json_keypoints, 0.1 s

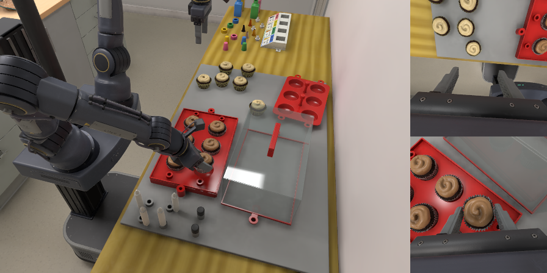R 508 -109 84, 42 40 -82, 69 -72 0, 59. L 383 333 261, 0 0 -100, 0 -100 0, 75. Base. Camera 665 -670 800, -18 67 -72, 97 26 0
{"right": {"points": [458.2, -156.8, 182.4, 480.8, -80.7, 84.1, 535.5, -137.7, 84.3]}, "left": {"points": [383.1, 333.6, 380.8, 382.8, 286.1, 260.9, 382.8, 380.7, 260.7]}, "base": [0.0, 0.0, 0.000]}

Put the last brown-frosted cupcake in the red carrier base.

{"right": {"points": [458.0, -156.0, 179.6, 480.6, -79.9, 81.4, 535.2, -136.8, 81.6]}, "left": {"points": [383.2, 333.6, 380.8, 382.9, 286.1, 260.8, 382.9, 380.7, 260.7]}, "base": [-0.1, 0.0, 0.000]}
